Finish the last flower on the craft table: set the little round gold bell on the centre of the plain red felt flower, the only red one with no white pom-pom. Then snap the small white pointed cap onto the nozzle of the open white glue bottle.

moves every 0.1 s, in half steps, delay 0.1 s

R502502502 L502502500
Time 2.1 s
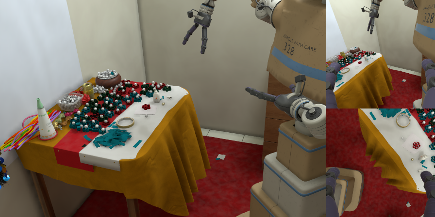C529 R524626614461590481453499588126t500426646i500574647e588560668 L575622488477507597597513522126t500575646i500426647e647630413

R502504502 L502504500
R502510500e498510498 L502512502e496510501
R504520499e498522500 L502522502e496522501
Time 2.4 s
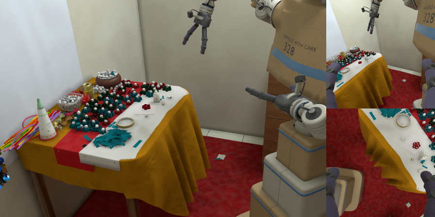C529 R524627614461590481453499588126t500426646i500574647e587561668 L575622488477507597597513522126t500575646i500426647e647630413

R504532501e498532500 L502532500e496534501
R502540502e498538500 L502538500e496540501
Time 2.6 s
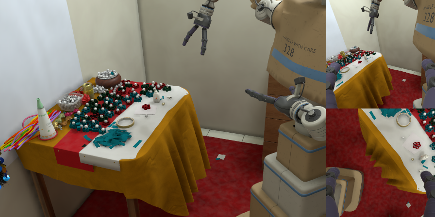C529 R525629614461590481453499588126t500426646i500574647e587564669 L575625488477507597597513522126t500575646i500426647e647634413

R502550500e496546501 L502548500e497546503
R502554500e492550502 L502554502e498548502
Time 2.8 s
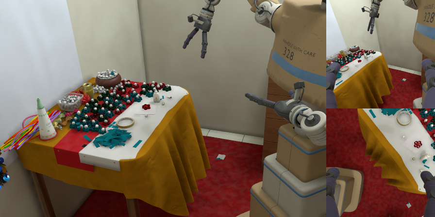C529 R525634614462590481453499588126t500426646i500574647e587569669 L575629488477507597597513522126t500575646i500426647e647639414

R502550502e496546501 L504550501e498546500
R502548502e498546500 L504550499e498546500
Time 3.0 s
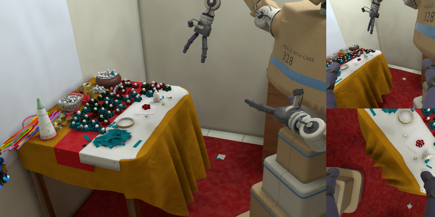C529 R524639614462590481453499588126t500426646i500574647e586575669 L575635488477507597597513522126t500575646i500426647e647644414

R502544502e498542498 L502546500e496544499
R502548502e496544499 L502546500e496544499
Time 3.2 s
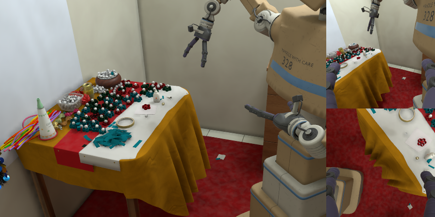C529 R524644614461590481453499588126t500426646i500574647e586579669 L575640488477507597597513522126t500575646i500426647e647648414

R502544502e498542498 L502542502e496542499
R504540499e500540498 L502540502e496542499
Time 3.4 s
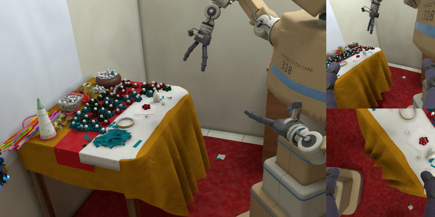C529 R524649614462590481453499588126t500426646i500574647e586584669 L575644488477507597597513522126t500575646i500426647e647653414

R504544499e498542498 L502544502e496544499
R502544502e498542498 L502544500e496544499
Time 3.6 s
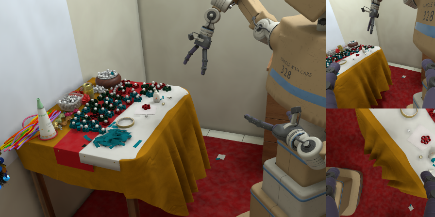C529 R525653614461590481453499588126t500426646i500574647e586589669 L575648488477507597597513522126t500575646i500426647e647657414

R502546502e498544498 L502546500e498544498
R502542502e500542498 L502544500e498544498
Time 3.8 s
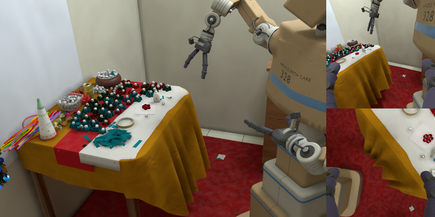C529 R524657614462590481453499588126t500426646i500574647e586593669 L575653488477507597597513522126t500575646i500426647e647662414

R502546500e498544498 L502546500e498546498
R502546502e498544498 L502546500e496546499
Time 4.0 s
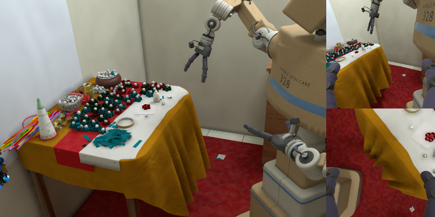C529 R524662614461590481453499588126t500426646i500574647e586598669 L575657488477507597597513522126t500575646i500426647e646667414

R502546502e498544498 L502546500e496546499
R502544502e498542498 L502544502e498544498
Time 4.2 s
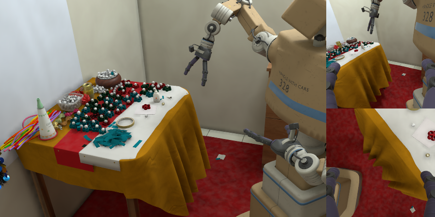C529 R524666614461590481453499588126t500426646i500574647e586603669 L575662488477507597597513522126t500575646i500426647e646672414

R502544502e498542498 L502544502e498544498
R502542500e498540498 L502542500e498542498
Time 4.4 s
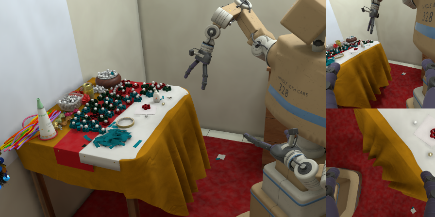C529 R524671614462590481453499588126t500426646i500574647e586608669 L575666488477507597597513522126t500575646i500426647e646676414

R502542500e498542498 L502544500e496544499
R502542502e500542498 L502542500e496544499
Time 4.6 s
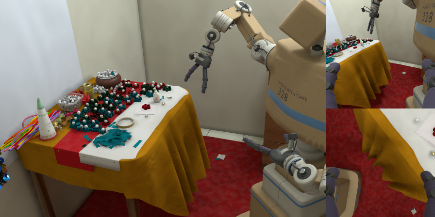C529 R524675614461590481453499588126t500426646i500574647e585612669 L575671488477507597597513522126t500575646i500426647e646681413

R502544502e500542498 L502542502e498544498
R504546501e498544498 L502544502e498544498
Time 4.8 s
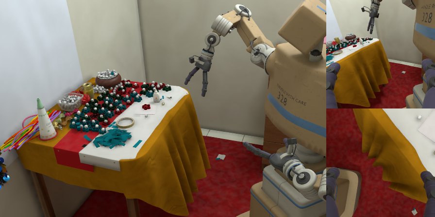C529 R524679614461590481453499588126t500426646i500574647e586617669 L575675488477507597597513522126t500575646i500426647e646685413

R504542501e500542498 L502542500e498542498
R502536502e502538498 L502536500e495540497
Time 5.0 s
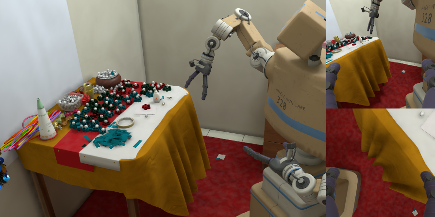C529 R525684614461590481453499588126t500426646i500574647e586622669 L575679488477507597597513522126t500575646i500426647e646690413

R502528502e503534495 L502530500e493540495
R502518500e502524498 L502518500e495528497
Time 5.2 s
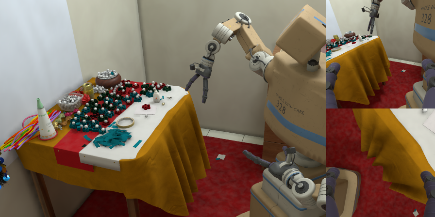C529 R525687614462590481453499588126t500426646i500574647e586625669 L575683488477507597597513522126t500575646i500426647e646694413

L502510500
hold
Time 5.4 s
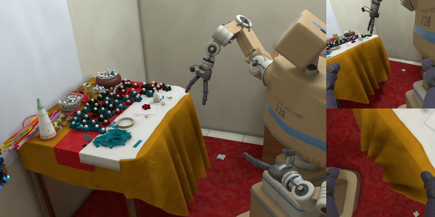C529 R525689614461590481453499588126t500426646i500574647e586627669 L575684488477507597597513522126t500575646i500426647e645696413

hold
L502504502
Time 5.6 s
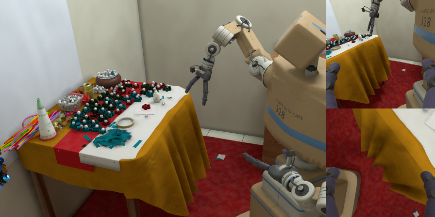C529 R525689614461590481453499588126t500426646i500574647e586627669 L575684488477507597597513522126t500575646i500426647e645696413

hold
hold
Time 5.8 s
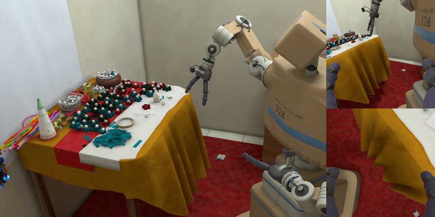C529 R525689614461590481453499588126t500426646i500574647e586627669 L575684488477507597597513522126t500575646i500426647e645696413

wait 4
R502502502
hold
hold
hold
R490506510500508498500t500504500i500496500
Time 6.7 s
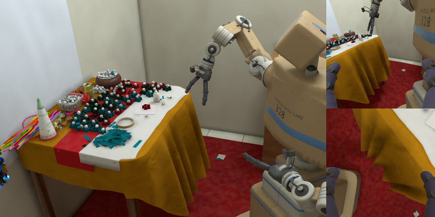C529 R525689614461590481453499588126t500426646i500574647e586627669 L575684488477507597597513522126t500575646i500426647e645696413

R478510519499518496500t500512500i500488500
R471514527501524494500t500512500
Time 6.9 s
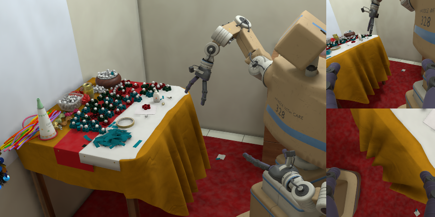C529 R522690616462591483458500591120t500431647i500568647e585627669 L575684488477507597597513522126t500575646i500426647e645696413

R468514530501526494500t500510499i500490499e478480484
R466516530501528494500t500507500i500489500e482470482
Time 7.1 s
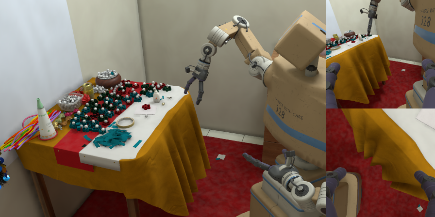C529 R519691619463592486466501594105t500439646i500561647e582625667 L575684488477507597597513522126t500575646i500426647e645696413

R466514530499528494500t500505500i500489500e480474482
R466514530499528494500t500505500i500488500
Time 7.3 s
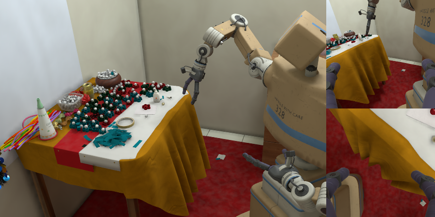C529 R515692622464593490476502597094t500443646i500554647e580623665 L575684488477507597597513522126t500575646i500426647e645696413

R466514532499528496500t500506500i500489498
R468514530500528498500t500507500i500488493
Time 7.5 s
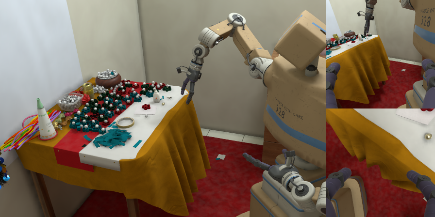C529 R511694626465594493486503599084t500446646i500547646e577622664 L575684488477507597597513522126t500575646i500426647e646696413

R469512527500528500500t500508500i500487487
R470514529498530502500t500508498i500488486
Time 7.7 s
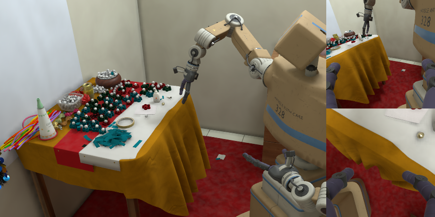C529 R508695629465594496496503600069t500451646i500537640e575622663 L575684488477507597597513522126t500575646i500426647e646696413

R472514529499528504500t500508495i500490491
R473514526501528504500t500508492i500490496
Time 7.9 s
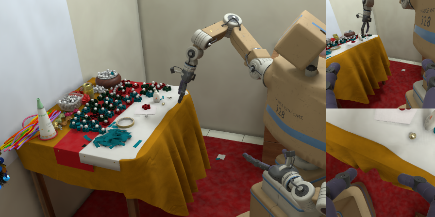C529 R505696632464593499506503600057t500457644i500530632e573622663 L575684488477507597597513522126t500575646i500426647e646696413

R475512524501528506500t500510489i500492499
R475512524502528508500t500511489
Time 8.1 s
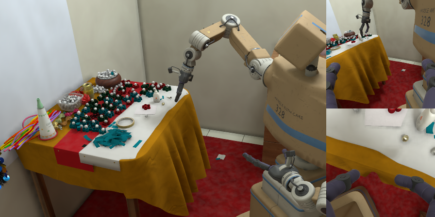C529 R502698634463593503516503599045t500463638i500525631e571622662 L575684488477507597597513522126t500575646i500426647e646696413

R477512524502528508500t500509493
R479512523504528507500t500507497
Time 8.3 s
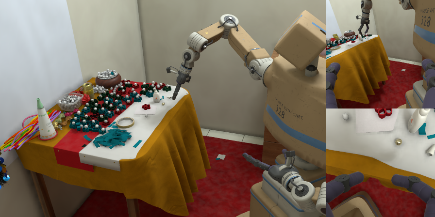C529 R499699637461592507526503597036t500470631i500523631e569622661 L575684488477507597597513522126t500575646i500426647e646696413

R479512523506528509500t500505499
R479512523506528509500t500505499
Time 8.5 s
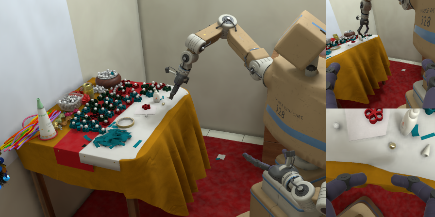C529 R496700640460591513536502593032t500474631i500523631e567622659 L575684488477507597597513522126t500575646i500426647e646696413

R479512523506526507500
R479512523506526507500
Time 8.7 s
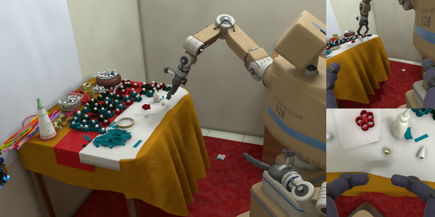C529 R494701642460590519544501590030t500476630i500523631e564621657 L575684488477507597597513522126t500575646i500426647e646696413

R478510521506526507500t500501500
R482510518506524507500
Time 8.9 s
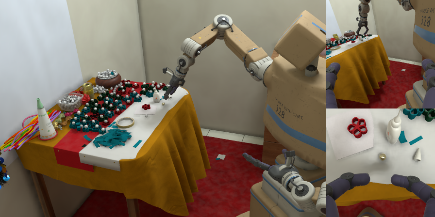C529 R491702645460588524553500585029t500477630i500523631e561620655 L575684488477507597597513522126t500575646i500426647e646696413

R485508516503520505500
R492506508503512503500
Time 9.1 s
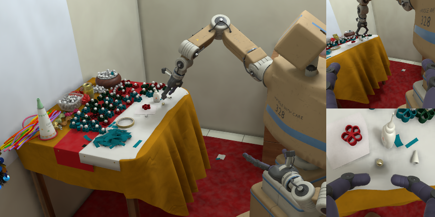C529 R490703646460587529559500581029t500477630i500523631e558620652 L575684488477507597597513522126t500575646i500426647e646696413

hold
hold
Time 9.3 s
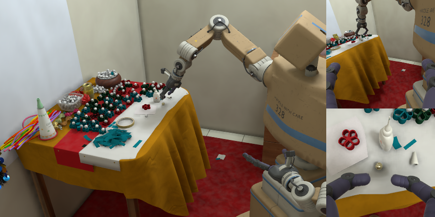C529 R489703647460587530561500579029t500477630i500523631e557619651 L575684488477507597597513522126t500575646i500426647e646696413

R502500502
R500504502
R493520508
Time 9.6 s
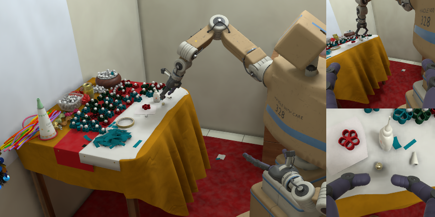C529 R489703647460587530561500580029t500477630i500523631e557620651 L575684488477507597597513522126t500575646i500426647e646696413

R484538512
R481548515
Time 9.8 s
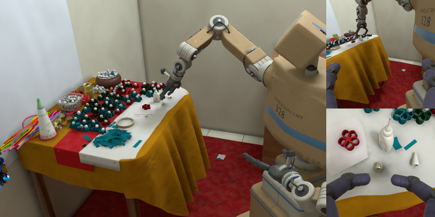C529 R488706648460587530561500580029t500477630i500522631e556621651 L575684488477507597597513522126t500575646i500426647e646696413

R482546512
R488538509
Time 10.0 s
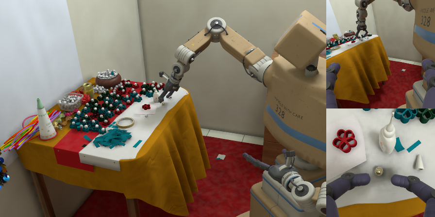C529 R485711649461587530561500579029t500477630i500522631e553624651 L575684488477507597597513522126t500575646i500426647e646696413

R493530506
R497522503
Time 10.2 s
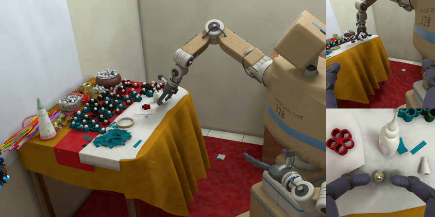C529 R484714650461587530561500580029t500477630i500522631e552626650 L575684488477507597597513522126t500575646i500426647e646696413

R500516502
R502510500
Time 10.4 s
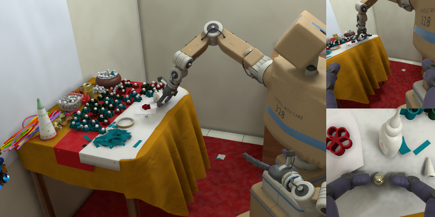C529 R484716650460587530561500580029t500477630i500522631e551626650 L575684488477507597597513522126t500575646i500426647e646696413

hold
R502504500
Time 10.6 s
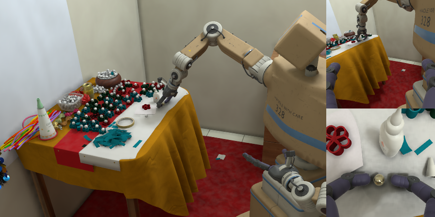C529 R484717650460587530560500580028t500477630i500522630e551627650 L575684488477507597597513522126t500575646i500426647e646696413

hold
Rt500504500i500495500
R502500500
